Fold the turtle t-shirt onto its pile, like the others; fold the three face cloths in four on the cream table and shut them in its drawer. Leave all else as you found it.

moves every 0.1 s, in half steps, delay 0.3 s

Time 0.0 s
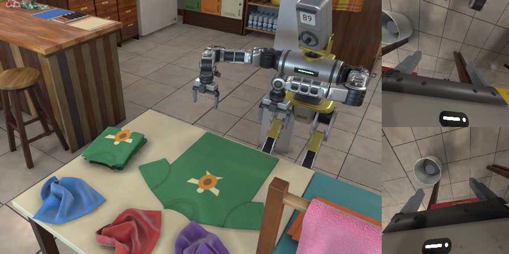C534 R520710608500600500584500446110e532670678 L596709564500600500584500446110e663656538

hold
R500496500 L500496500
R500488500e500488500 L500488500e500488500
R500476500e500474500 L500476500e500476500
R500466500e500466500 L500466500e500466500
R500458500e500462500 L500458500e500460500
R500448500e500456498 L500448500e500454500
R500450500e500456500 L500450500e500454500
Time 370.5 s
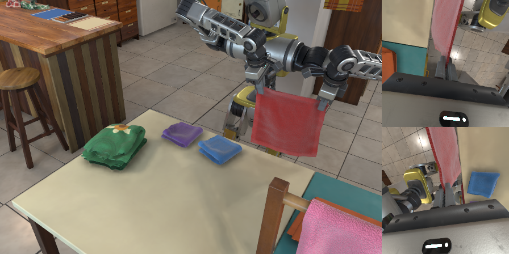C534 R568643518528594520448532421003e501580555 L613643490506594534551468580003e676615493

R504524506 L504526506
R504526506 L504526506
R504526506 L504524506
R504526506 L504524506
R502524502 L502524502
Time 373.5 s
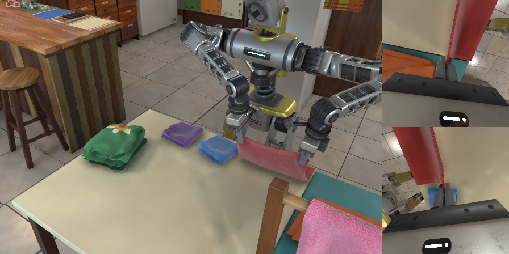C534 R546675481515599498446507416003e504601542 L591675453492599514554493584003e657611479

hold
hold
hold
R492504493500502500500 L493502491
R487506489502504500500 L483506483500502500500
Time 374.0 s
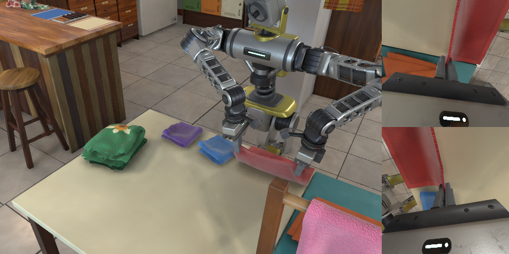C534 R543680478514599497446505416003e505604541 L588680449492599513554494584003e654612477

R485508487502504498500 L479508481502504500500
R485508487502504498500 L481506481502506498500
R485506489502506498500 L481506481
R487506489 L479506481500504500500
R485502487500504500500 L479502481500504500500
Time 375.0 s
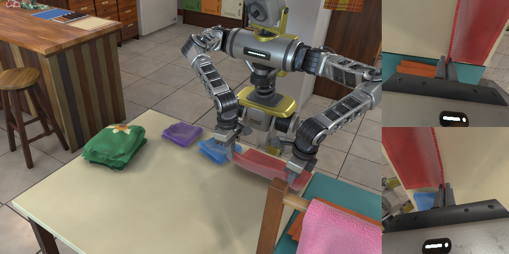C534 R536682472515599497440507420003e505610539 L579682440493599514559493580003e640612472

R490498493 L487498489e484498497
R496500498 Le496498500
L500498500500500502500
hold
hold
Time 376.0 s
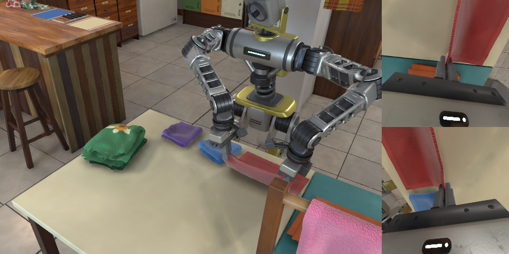C534 R533682470514599496438506422003e505610539 L575682437493599513562494578003e636611471

R519498517496500504500 L517500517496502504500
R519500519496500504500e501472508 L517500517496502504500
R518504523 L521504521496500506500
R520508525496500502500 L522508524494500506500
R520510525496500502500 L520510525492500505500
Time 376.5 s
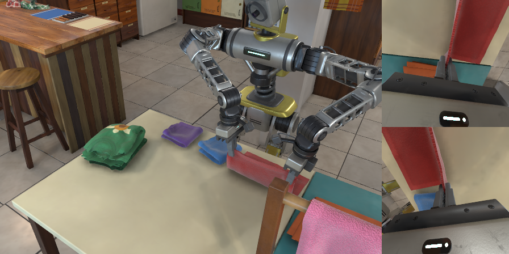C534 R539682475511599492437500422003e504603542 L580681441489599509563500577003e646611474

R520510525496500504500 L520512525492500505500
R520512525 L522512526491500507500
R520512525498500504500 L520510525491500507500
R518514523496500504500 L518512523494500506500
R515516521496500504500 L515516519494500506500
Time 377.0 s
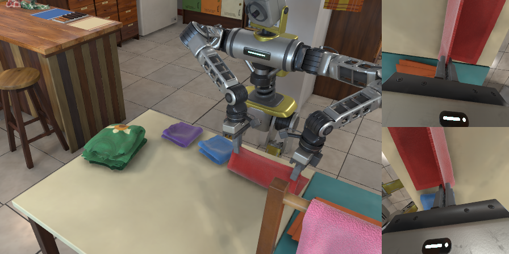C534 R544684482509599488437496422003e504598543 L586684448483599501563510577003e658614479

R513516519496500504500e500502500 L515518517494500506500
R513516517496500504500e498506498 L515518517494500506500
R515518517496500504500e500504498 L515518517494500506500
R515518519496500504500e500508496 L515516517494500506500
R515516519496500504500e496512498 L515516519494500506500
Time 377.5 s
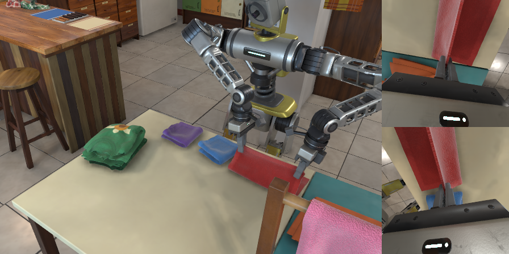C534 R549688488505599485437491423003e505597543 L591689454478597495562518576003e667618484

R513516517494502504500e496512498 L515516519492500505500
R513520519494500504500e506508494 L517520519492500505500
R515522519496500504500e506508494 L517522519494500506500
R515522519496500506500e505516492 L515524519496500506500
R517524521496500506500e503522492 L515524519496500504500
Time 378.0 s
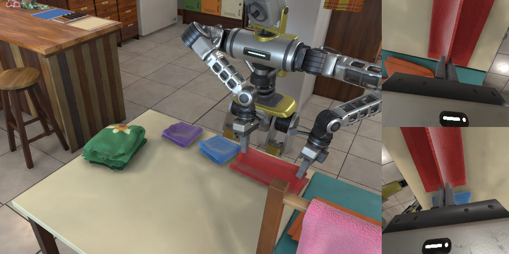C534 R553694493502598480438486423003e506599542 L595693459473595488561527575003e675622491

R517524521496500504500e501526492 L517522519494500504500
R515520517496500504500e498524494 L517520517494500504500
R507512511e498516496 L509512511
L502504504
hold
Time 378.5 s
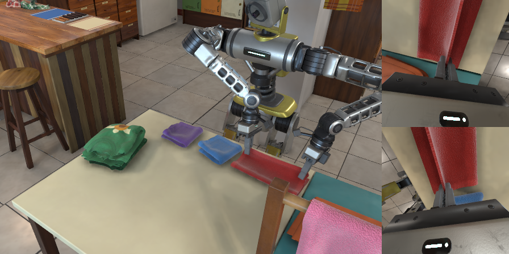C534 R557700498498597476438480424003e506606540 L599700464469593483560533573003e681626498

R500500500
R500500502500500500510 L502500500500500502509
R502500504 L504500502
R506500506498500500513 L506500506500500500516
R507500509 L506498506
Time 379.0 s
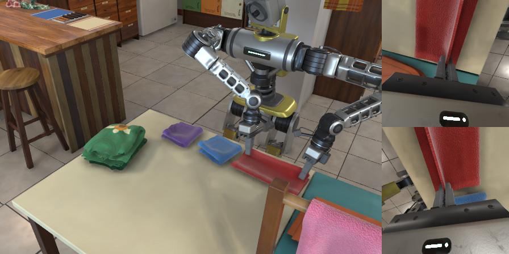C534 R558700499498597476438480424008e506606540 L600700465468593483560534573006e681626498

R505500508500500500509 L505498508500500500509
R506498506 L505500508
R508498507500500500509e496508500 L507500509500500500509
R507500509e496510500 L507500509
R507500509 L506500506e504498504
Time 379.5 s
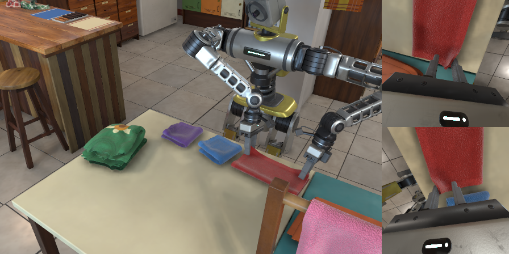C534 R559700501498597475438479424030e507606540 L601700467468593483559534573031e683627501

L504500504
hold
hold
hold
R500488502 L500488502
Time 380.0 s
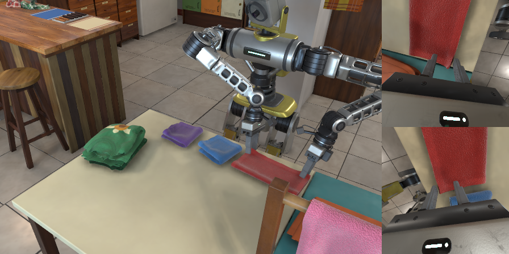C534 R561700502498597475438479424039e506607540 L603700468468593483559534573040e684627503

R502474502 L502476502
R502468502 L502474502
R502470502 L502474502
R500472502 L500474502
R498472504500500500490 L500476502500498500512
R477480512502500502500 L498484498504486498500
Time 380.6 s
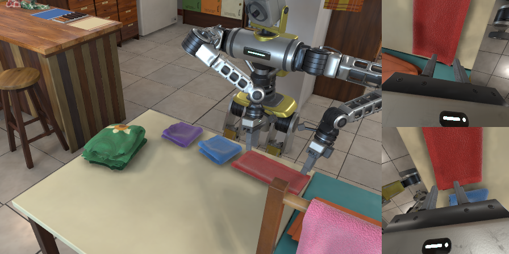C534 R561695503498597475438479424039e505603541 L603695469468593483559534573040e686627505

R456488521 L496494494508474499500
R446492524500498502500 L493500491510468499500
R446492526500498504500 L493500491510468497500
R446492526502498504500 L495500492510468497500
R446492526 L495500492510468499500
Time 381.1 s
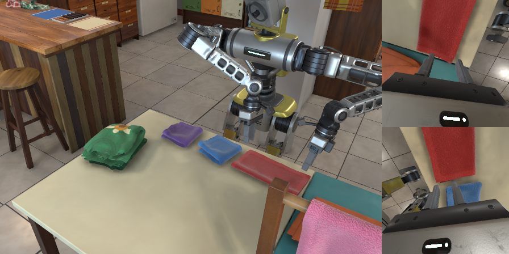C534 R554689506497597476439479424029e498599546 L603691468471594482549530582052e684626503

R446492526502498502500 L495500492510468499500
R446492526502498504500e465482536 L495498492510470499500
R446492524e469480538 L495498492510470499500
R446492524500500504500e463486542 L493500491510468499500
R446492526502498504500e465490542 L492500493510468499500
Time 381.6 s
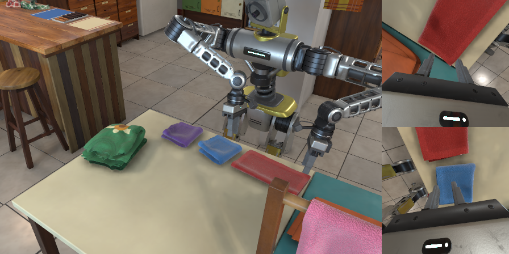C534 R539687514495597477441478422029e487594556 L601691466478596484522521595052e680624496

R446492526e467488546 L494498494510468499500
R446492526502498502500 L495498492510468499500
R446492526500498504500 L493500491510470497500
R446492524 L492500493510470497500
R446492526502500504500 L494500494510468499500
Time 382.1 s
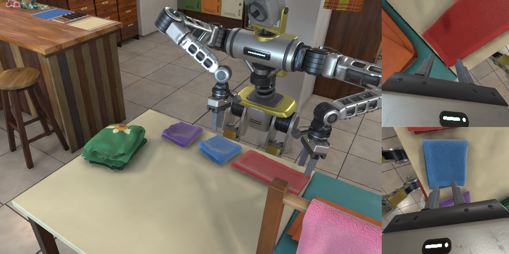C534 R524684521493597477442477421029e477591568 L599691463484598488492511599052e675623491

R446490526502498504500 L494498494510468499500
R448492526e464518562 L494498494510468499500
R446492524502498502500e461530563 L492498493510470499500
R446492526502498504500e465534566 L492500493508470497500
R446492526e471532568 L492500493510468497500
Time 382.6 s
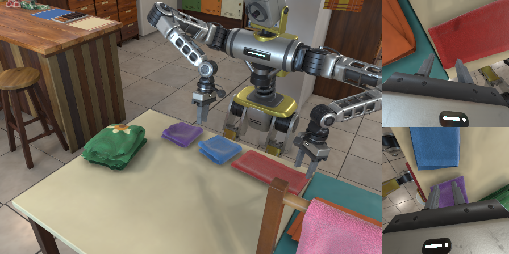C534 R509682528490597477445476420029e468592585 L597690461489599494462501593052e670622487

R446492526502500504500e475534566 L492498493510468499500
R446492526e483528565 L492498493510468499500
R446492524500498502500e487530567 L494500494510468499500
R446490524500498504500e489534565 L493498491510470499500
R450492525502498504500 L492498493508472499500
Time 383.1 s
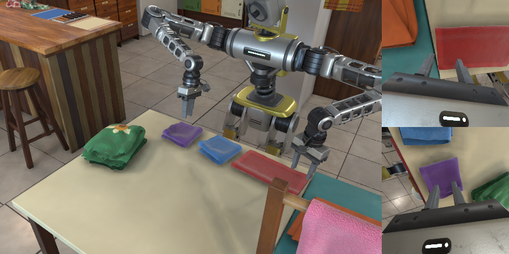C534 R494680536488597478446475419029e460601604 L595690460491600501436494577052e666620483

R469496516 L496500498506482498500
hold
hold
R500500498
L500502500
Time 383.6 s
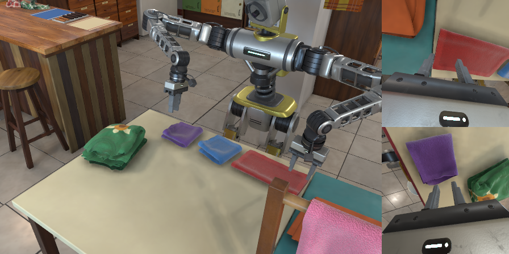C534 R483678542486597479448475418029e459607616 L594690458492599506420490559052e663620481

L502514500498502500500
L506528502498504502500
L508534505500506502500
L506534504500506500500
L504532504500504500500
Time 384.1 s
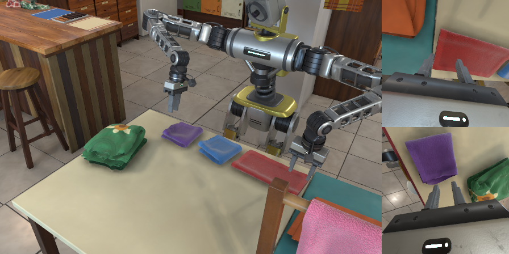C534 R483678541486597479448474418029e459606616 L594692458492600506421490560052e664621482

L500528502e492498497
L500526500
L500524498
L502518500
L500506500
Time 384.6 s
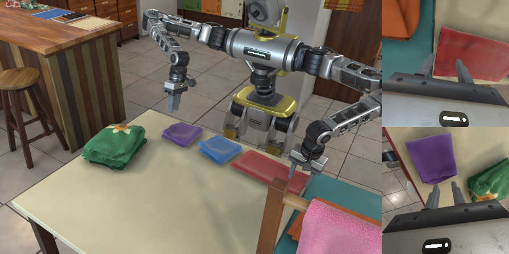C534 R483678541486597479448474418029e459607616 L595701459492599506423490563052e662622481

hold
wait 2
L500502500
L500504500
L500506500
hold
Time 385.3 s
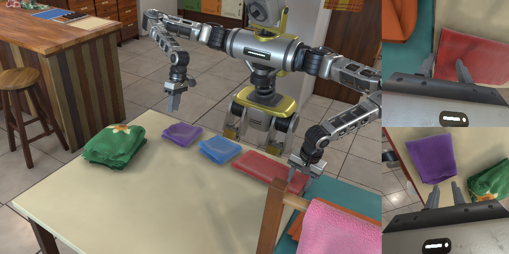C534 R483678541486597479448474418029e459607616 L595704459491599506423490563052e662622480

hold
L498504502500500500496
L498506502
L498506502500500500495
L496504504
L496504504500500500496
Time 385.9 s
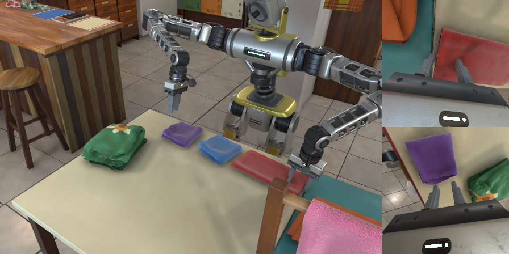C534 R483678542486597479448474418029e459607616 L595704459492599506423490563048e662622480

L496506504
L496506504500500498496
L496504506
L498504504500500500496
L498506504
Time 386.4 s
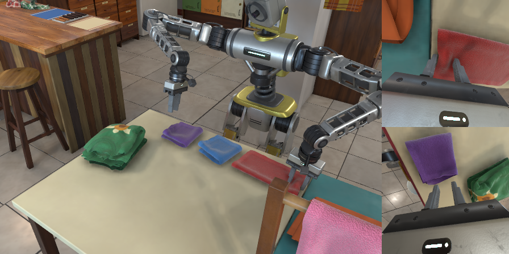C534 R483678542486597479448474418029e459607616 L594704460491599506423489563035e661622480

L498506504500500500496
L496506504
L498506504500500498496
L498506504
L498506504500500500496
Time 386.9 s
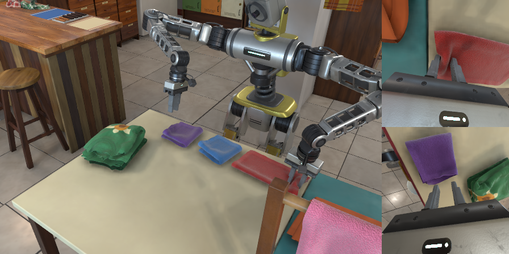C534 R483678542486597479448474418029e459607616 L593704461491599506423489563027e661622480

L496506504
L496506504500500498494
L496506506
L498506504500500500495
L498506504
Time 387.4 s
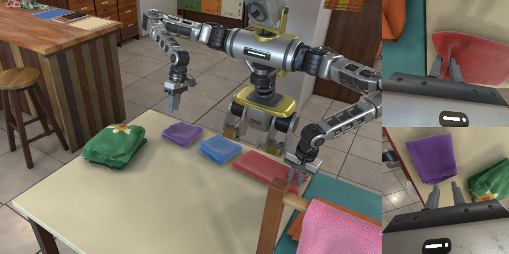C534 R483678542486597479448474418029e459607616 L592704462491599506423489563016e660622479

L496506506502500500493
L494504506502500500493
L496506504500500500495
L498506504500500500495
hold
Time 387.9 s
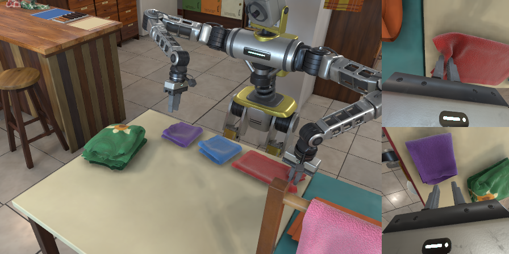C534 R483678542486597479448474418029e459607616 L591704462491599506423489563009e659622479

L500504502
L500506502
hold
hold
hold
L498490504500500498500
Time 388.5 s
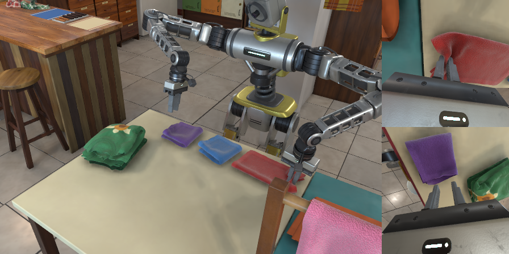C534 R483678542486597479448474418029e459607616 L591704463492599506423490563008e659622479

L496480506498500496500
L494476506496500496500
L493474508498500496500
L492472505498500496500
L492472505496500494500
L487474511496500494500
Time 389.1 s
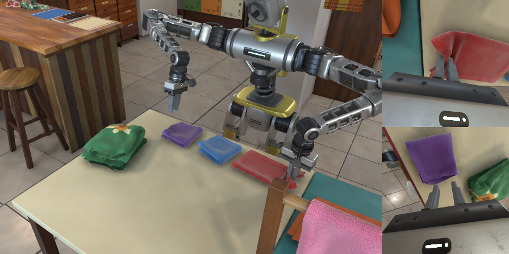C534 R483678541486597479448474418029e459607616 L589699464495600504422493563007e659621478

L483474513494500494500
L481476515494500494500
L481476517495502492500
L481476515495502492500
L479476515495500492500
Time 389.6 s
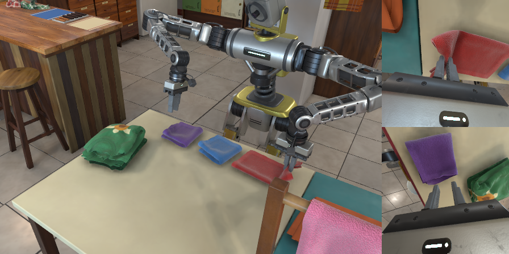C534 R483678541486597479448474418029e459606616 L586691467500600500422500563007e654618476

L477482518495500492500
L475490520493500491500
L475494520493500491500e453482487
L475492520493502489500
L475492520493502489500
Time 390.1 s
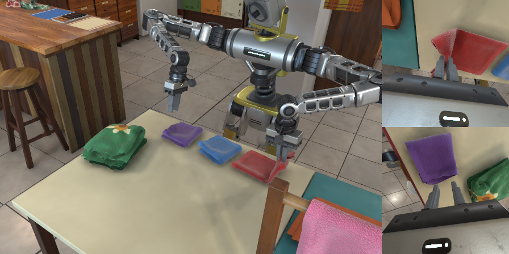C534 R483678541486597479448474418029e459606616 L579686472508599494423510563007e645614473

L475494520493500491500
L475502520493500491500
L477508518493500489500
L477512518493500489500
L477512518493500491500
